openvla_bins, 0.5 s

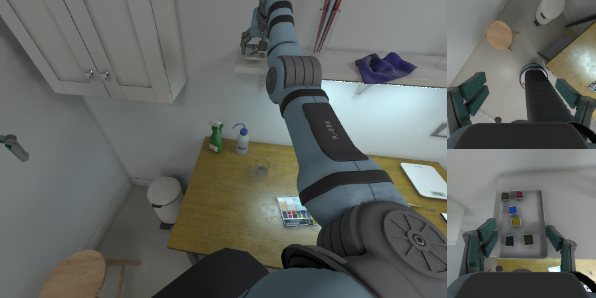R 125 -348 647, 3 8 100, 98 17 -4, 92. L -483 48 374, 0 70 71, 81 -41 41, 120. Camera 822, 0 -70 -71

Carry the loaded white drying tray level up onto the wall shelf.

130 137 147 128 128 128 175 128 128 128 128 128 128 255
